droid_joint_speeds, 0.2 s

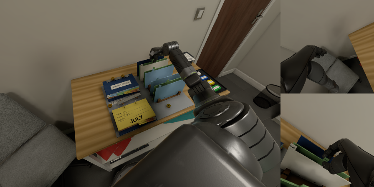R joints 29 48 0 71 42 -54 0, 568 -573 175, 24 -6 -97, 94 -24 24, 7, tips 15 36 124, 24 58 126, 6 58 125, -10 40 66, -22 39 60. L joints 86 34 -50 97 58 -106 47, 525 172 441, 0 0 -100, -100 0 0, 96, tips 15 12 123, 21 -106 124, 4 -106 125, -13 -107 122, -28 -104 102. Torso joints 375. Base. Head -38 50. Camera 54 -49 662, 50 -39 -77, -62 -79 0

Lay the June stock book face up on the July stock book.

[-0.04, -0.04, -0.01, -0.07, 0.00, 0.10, -0.04, 0.93, 0.000, 0.000, 0.000, 0.000, 0.000, 0.000, 0.000, 0.000, 0.000, 0.000, 0.000, 0.000, 0.000, 0.000, 0.000, 0.00, 0.00, 0.00, 0.00, 0.00, 0.00, 0.00, 0.00, 0.000, 0.000, 0.000, 0.000, 0.000, 0.000, 0.000, 0.000, 0.000, 0.000, 0.000, 0.000, 0.000, 0.000, 0.000, 0.000, 0.000, 0.000, 0.00, 0.00, 0.00]
